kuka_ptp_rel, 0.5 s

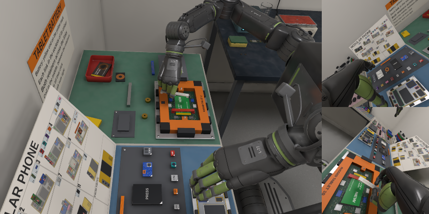R joints 100 51 -98 100 118 -56 -36, 466 -139 66, -2 2 -100, 22 98 2, 1, tips 18 34 106, 18 57 108, 7 44 64, -9 41 57, -20 39 54. L joints 114 70 -72 118 88 -96 47, 409 296 247, 0 0 -100, -100 0 0, 96, tips 15 12 123, 21 -106 124, 4 -106 125, -13 -107 122, -28 -104 102. Torso joints 334. Base. Camera 575 534 710, -7 -68 -73, -100 3 7

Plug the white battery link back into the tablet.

R: PTP_REL {A1 -4.80, A2 0.77, A3 -0.71, A4 3.13, A5 0.69, A6 0.40, A7 -9.40}
R: GRIP(0.0)
L: PTP_REL {A1 0.21, A2 -0.18, A3 0.09, A4 -0.27, A5 0.14, A6 -0.24, A7 -0.08}
SET_torso({t1 -1.9})
